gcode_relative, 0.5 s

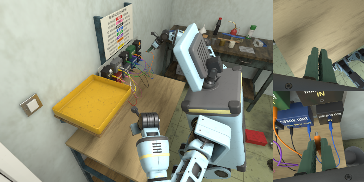R 645 -487 300, 62 7 -78, 12 -99 0, 10. L 352 299 277, 34 -28 -90, -64 -77 0, 4. Base. Camera 143 738 981, 34 -67 -66, -89 -46 1

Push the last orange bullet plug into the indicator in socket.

T1 G91 G1 X31.6 Y-4.6 Z-5.8 A0.0 B0.0 C-3.8 S0.0
T2 G91 G1 X0.0 Y0.0 Z0.0 A0.0 B0.0 C0.0 S6.8
